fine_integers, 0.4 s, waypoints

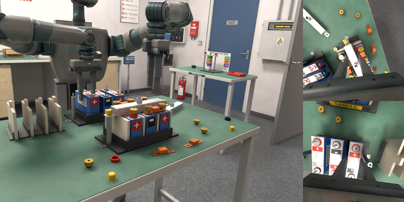R 391 -42 100, -1 1 -100, 22 -98 -1, 46. L 666 141 202, 0 -1 -100, 100 -5 0, 41. Base. Camera 1440 -287 378, -85 46 -26, 47 88 5
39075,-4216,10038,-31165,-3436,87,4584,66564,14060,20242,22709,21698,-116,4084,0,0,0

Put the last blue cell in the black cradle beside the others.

38993,-4248,9519,-31154,-3437,91,2784,66525,14054,20295,22711,21697,-104,4084,0,0,-2
